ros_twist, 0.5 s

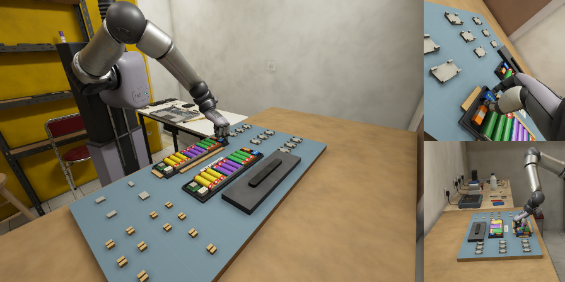R 476 10 39, -1 -2 -100, 95 -30 0, 5, tips 12 27 105, 13 53 105, 6 38 53, -9 36 47. Base. Camera 745 -580 350, -42 80 -44, 89 45 -4

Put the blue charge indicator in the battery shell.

twist: {linear: {x: 0.000, y: 0.000, z: 0.000}, angular: {x: 0.00, y: 0.00, z: 0.00}}
gripper: {position: 0.012}
thumb: {thumb_x: -0.003, thumb_y: -0.033, thumb_z: 0.008}
index: {index_x: -0.003, index_y: 0.030, index_z: 0.006}
middle: {middle_x: 0.000, middle_y: 0.000, middle_z: 0.000}
ring: {ring_x: 0.000, ring_y: 0.000, ring_z: 0.000}
cmd_vel: {linear: {x: 0.000, y: 0.000}, angular: {z: 0.000}}
